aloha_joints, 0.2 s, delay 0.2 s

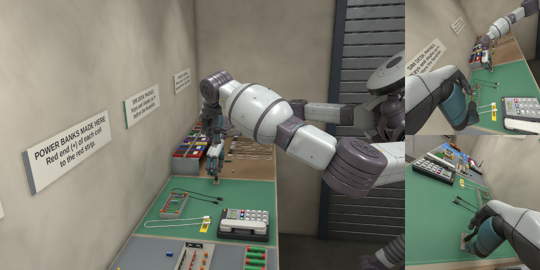R joints 113 43 -88 76 110 -57 -41, 867 -189 68, 0 0 -100, 40 92 0, 33, tips 22 32 153, 33 85 155, 9 84 155. L joints 133 50 -81 82 112 -78 -25, 800 248 384, 0 0 -100, -50 87 0, 10, tips 24 -37 133, 26 -80 136, 9 -55 93. Torso joints 414. Base. Camera 599 1330 773, 20 -93 -31, -98 -20 -4
[2.327, 0.875, -1.406, 1.429, 1.961, -1.356, -0.438, 0.08, 0.024, -0.037, 0.133, 0.026, -0.080, 0.136, 0.009, -0.055, 0.093, 1.978, 0.749, -1.541, 1.319, 1.918, -0.998, -0.720, 0.27, 0.022, 0.032, 0.153, 0.033, 0.085, 0.155, 0.009, 0.084, 0.155, 0.414, 0.000, 0.000, 0.000]

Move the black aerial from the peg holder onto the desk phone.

[2.328, 0.875, -1.406, 1.429, 1.961, -1.358, -0.437, 0.08, 0.024, -0.037, 0.133, 0.026, -0.080, 0.135, 0.009, -0.054, 0.092, 1.951, 0.745, -1.542, 1.313, 1.909, -0.981, -0.731, 0.28, 0.022, 0.031, 0.153, 0.033, 0.084, 0.155, 0.009, 0.084, 0.154, 0.413, 0.000, 0.000, 0.000]
